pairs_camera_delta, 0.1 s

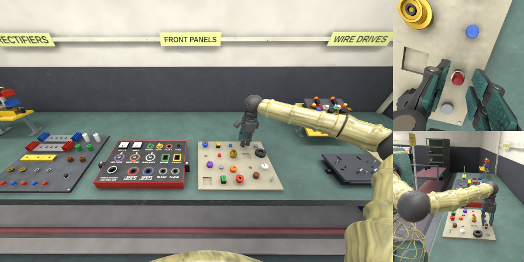R 271 54 870, 0 79 62, 0 -62 79, 36. Base. Head -12 38. Camera 1437, 0 -79 -61

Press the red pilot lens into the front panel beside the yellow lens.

position x=+1 y=+6 z=+5 rotation rx=+0.1 ry=+0.0 rz=+0.0 | base forward=+0 left=+0 turn_left=+0.0 | head pan=+0.1 tilt=+0.0
